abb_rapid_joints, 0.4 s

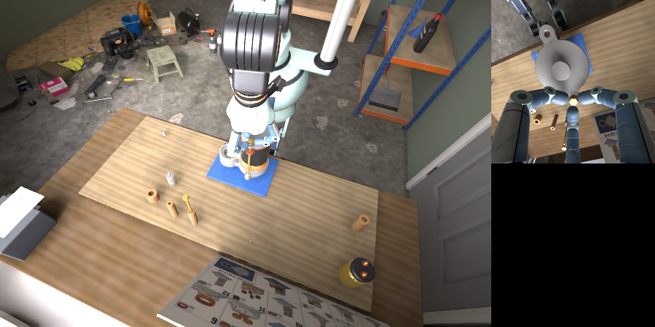R joints -12 17 97 0 64 -27, 438 104 1010, -12 1 -99, 76 64 -9, 17, tips 0 -16 132, 14 8 133, -15 8 132. Torso joints 251. Base. Camera 782 206 1438, -54 -17 -82, -36 93 4
MoveAbsJ [-12.4,17.2,96.7,-0.1,63.8,-27.4], vmax, fine, tool0;
g_MoveTo 16.7;
Set_thumb [0.0,-16.1,132.2];
Set_index [14.2,8.3,132.9];
Set_middle [-14.6,7.8,132.3];
Set_torso [251.1];
Set_base [0.0,0.0,0.0];

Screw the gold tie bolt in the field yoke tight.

MoveAbsJ [-12.4,17.1,96.9,-0.3,63.5,-76.9], vmax, fine, tool0;
g_MoveTo 16.5;
Set_thumb [0.0,-16.2,132.2];
Set_index [14.1,8.2,132.9];
Set_middle [-14.4,7.7,132.4];
